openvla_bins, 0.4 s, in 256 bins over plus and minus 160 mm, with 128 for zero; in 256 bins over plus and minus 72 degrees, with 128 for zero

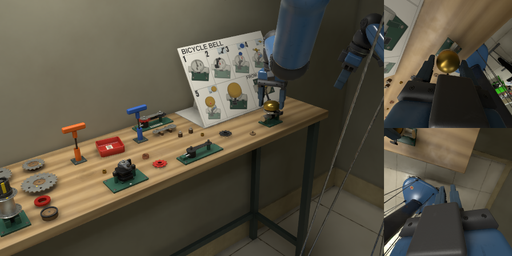R 522 -155 1372, -27 79 55, 45 -40 79, 14. L 283 -87 1385, 4 90 43, 89 16 -42, 64. Base. Camera 603, -4 -90 -43

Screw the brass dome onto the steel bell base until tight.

128 128 128 128 128 128 37 128 128 128 125 52 91 172 128 128 128
